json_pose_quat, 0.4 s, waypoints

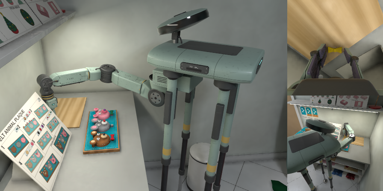R 745 348 40, 0 0 -100, -100 6 0, 54. Base. Camera -307 1060 752, 47 -77 -43, -85 -52 1
{"arm": {"position": [0.745, 0.348, 0.040], "rotation": [0.000, 0.687, -0.727, -0.001], "gripper": 0.054}, "base": [0.000, 0.000, 0.000]}

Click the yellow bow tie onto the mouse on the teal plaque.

{"arm": {"position": [0.745, 0.348, 0.032], "rotation": [0.000, 0.687, -0.727, -0.002]}}
